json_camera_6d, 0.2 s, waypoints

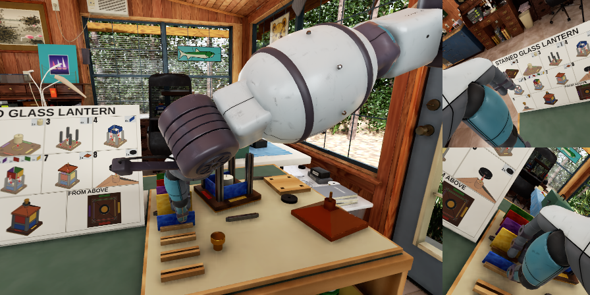R -86 130 494, -5 89 46, -22 -46 86, 13, tips 21 41 153, 34 75 155, 9 75 154. L -365 -101 242, 0 97 26, 57 21 -79, 119, tips 22 14 152, 30 -130 154, 6 -130 154. Base. Camera 311, 0 -97 -26
{"right": {"position": [-0.086, 0.130, 0.494], "rotation": [-0.974, 0.061, -0.217, -0.220, -0.461, 0.860], "gripper": 0.013, "thumb": [0.021, 0.041, 0.153], "index": [0.034, 0.075, 0.155], "middle": [0.009, 0.075, 0.154]}, "left": {"position": [-0.365, -0.101, 0.242], "rotation": [0.821, -0.149, 0.551, 0.571, 0.210, -0.794], "gripper": 0.119, "thumb": [0.022, 0.014, 0.152], "index": [0.030, -0.130, 0.154], "middle": [0.006, -0.130, 0.154]}, "base": [0.000, 0.000, 0.000]}

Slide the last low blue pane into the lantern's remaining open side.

{"right": {"position": [-0.086, 0.139, 0.495], "rotation": [-0.974, 0.060, -0.217, -0.220, -0.461, 0.860], "gripper": 0.002, "thumb": [0.021, 0.047, 0.153], "index": [0.034, 0.069, 0.155], "middle": [0.009, 0.070, 0.154]}, "left": {"position": [-0.364, -0.102, 0.242], "rotation": [0.821, -0.149, 0.551, 0.571, 0.210, -0.794], "gripper": 0.119, "thumb": [0.022, 0.014, 0.152], "index": [0.030, -0.130, 0.154], "middle": [0.006, -0.130, 0.154]}, "base": [0.000, 0.000, 0.001]}
